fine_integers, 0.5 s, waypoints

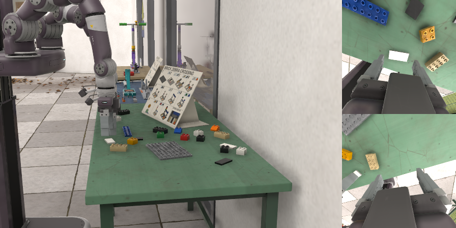R 397 -334 116, 0 0 -100, 0 -100 0, 94. L 374 -111 53, 0 0 -100, 38 -93 0, 80. Base. Camera 612 -1736 480, 1 98 -22, 100 -1 0
39725,-33353,11550,-31386,-2,76,9400,37406,-11072,5261,30796,6018,35,8000,0,0,0

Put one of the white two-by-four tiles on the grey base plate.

39726,-33358,11546,-31388,1,86,9400,37096,-11130,1770,30834,5886,23,8000,-1,1,0
